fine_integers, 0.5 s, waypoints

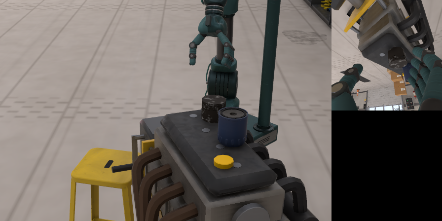R 452 308 1270, 38 27 -88, -46 88 7, 93, tips 0 -57 145, 35 54 147, 12 54 147, -12 54 147, -35 54 147. Camera 1616 1356 1803, -62 -67 -41, -73 68 0
45236,30775,126974,-6141,26078,2472,9344,0,-5737,14516,3455,5427,14673,1152,5427,14673,-1151,5427,14673,-3455,5427,14673

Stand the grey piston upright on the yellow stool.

49529,36980,124229,-7963,23313,2884,9496,0,-5822,14431,3455,5517,14680,1152,5517,14680,-1152,5517,14680,-3454,5517,14680
